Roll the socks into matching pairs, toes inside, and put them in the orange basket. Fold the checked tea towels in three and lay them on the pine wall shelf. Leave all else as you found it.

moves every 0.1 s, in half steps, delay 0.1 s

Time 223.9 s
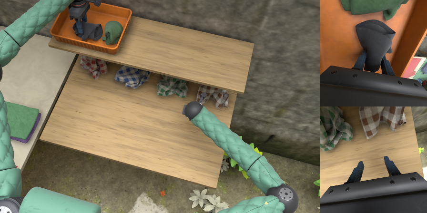C563 R550904451512591540596500472059e617838326 L419832523500597475471476407039e340792436

hold
L499498496500500500494
hold
L497498497502500499497
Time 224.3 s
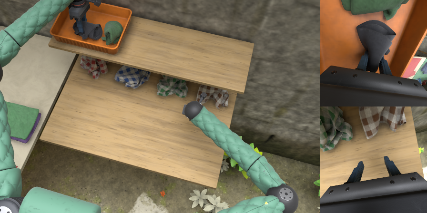C563 R550904451512591540596500472059e617838326 L419832523500597475471476407028e341792436

L498498499
L498498499500500500500
L499498498500500500494
hold
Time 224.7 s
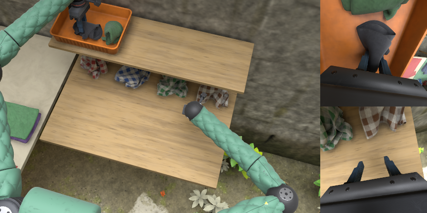C563 R550904451512591540596500472059e617838326 L419832523500597475471476407026e341792436

L497498497500500500494
hold
hold
hold
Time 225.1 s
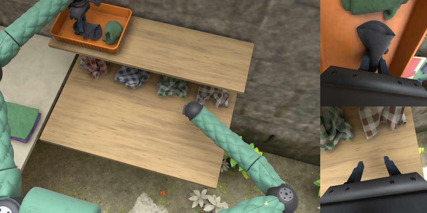C563 R550904451512591540596500472059e617838326 L419832523500597475471476407021e340793436

L499498498500500500494
hold
hold
L497498497
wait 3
L499486502506500498500
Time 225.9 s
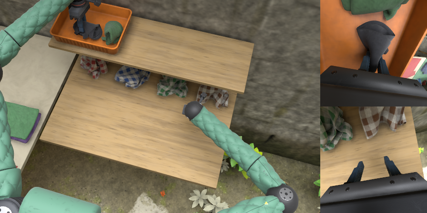C563 R550904451512591540596500472059e617838326 L419832523500597475471476407020e341793436

L498474507513500494500
L498460513522498489504
L497452518526498488500e491486492
L498454520528498487500e492486494
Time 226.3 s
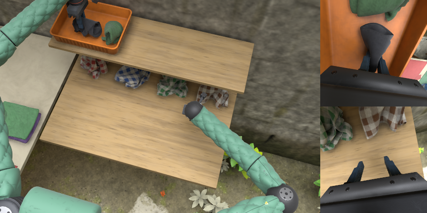C563 R550904451512591540596500472059e617838326 L419828525503599483471485405019e337791435

L499464523529498487500
L499478525529496487500
L501486525530496489500
L499490525530496489500
